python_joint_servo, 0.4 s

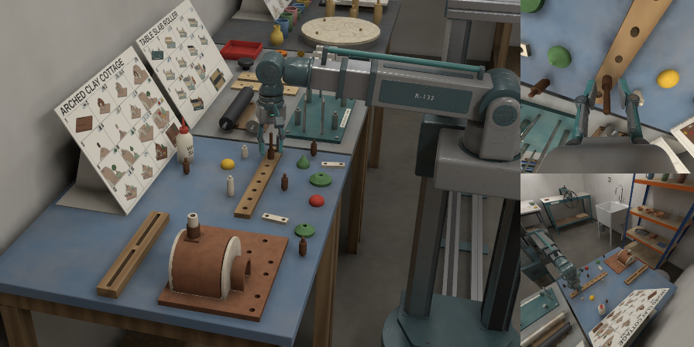R joints 85 94 52 52 0 -94 -115, 101 -561 46, 0 0 -100, 50 -87 0, 36. Torso joints 592. Base. Camera 1691 -149 942, -83 -23 -51, -27 96 0
arm.servo_j([1.480, 1.645, 0.052, 0.052, 0.000, -1.647, -2.001])
arm.gripper.move(0.036)
torso.move(0.592)
base.move(0.000, 0.000, 0.000)

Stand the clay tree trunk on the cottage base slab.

arm.servo_j([1.480, 1.641, 0.052, 0.052, 0.000, -1.642, -2.001])
arm.gripper.move(0.000)
